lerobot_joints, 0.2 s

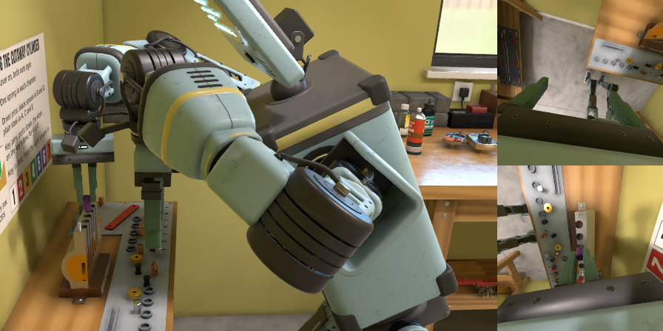R joints 142 6 -105 80 -62 84 -31, 501 19 183, 0 -1 -100, 99 17 -1, 12. L joints 155 67 -94 124 120 -107 61, 352 307 267, 1 0 -100, 0 -100 0, 110. Torso joints 408. Base. Camera 310 1020 608, -12 -93 -34, -99 11 4
{"right_j1.pos": 142.1, "right_j2.pos": 5.8, "right_j3.pos": -104.9, "right_j4.pos": 79.8, "right_j5.pos": -62.5, "right_j6.pos": 84.0, "right_j7.pos": -30.8, "right_grip.pos": 11, "left_j1.pos": 154.9, "left_j2.pos": 67.0, "left_j3.pos": -94.1, "left_j4.pos": 123.9, "left_j5.pos": 120.3, "left_j6.pos": -106.9, "left_j7.pos": 61.0, "left_grip.pos": 100, "t1.pos": 408.4, "forward.pos": 0.0, "left.pos": 0.0, "turn_left.pos": 0.0}

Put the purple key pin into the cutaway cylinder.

{"right_j1.pos": 142.1, "right_j2.pos": 6.0, "right_j3.pos": -105.0, "right_j4.pos": 80.0, "right_j5.pos": -62.7, "right_j6.pos": 83.8, "right_j7.pos": -30.7, "right_grip.pos": 0, "left_j1.pos": 154.9, "left_j2.pos": 67.1, "left_j3.pos": -94.1, "left_j4.pos": 123.9, "left_j5.pos": 120.3, "left_j6.pos": -106.9, "left_j7.pos": 60.9, "left_grip.pos": 100, "t1.pos": 408.4, "forward.pos": 0.0, "left.pos": -0.1, "turn_left.pos": 0.0}
